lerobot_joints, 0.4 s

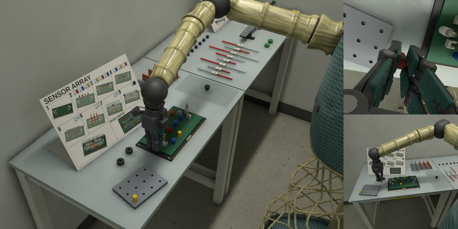R joints 100 16 72 93 99 73 -78, 742 103 123, 1 1 -100, -48 -88 -2, 11. Torso joints 710. Camera 549 1049 1058, 11 -76 -64, -99 -15 1
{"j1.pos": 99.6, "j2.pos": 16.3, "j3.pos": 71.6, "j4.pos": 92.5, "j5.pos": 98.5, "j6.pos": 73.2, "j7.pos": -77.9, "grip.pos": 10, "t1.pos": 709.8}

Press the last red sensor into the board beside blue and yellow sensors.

{"j1.pos": 101.0, "j2.pos": 26.6, "j3.pos": 70.0, "j4.pos": 103.9, "j5.pos": 96.4, "j6.pos": 72.6, "j7.pos": -79.6, "grip.pos": 0, "t1.pos": 710.3}
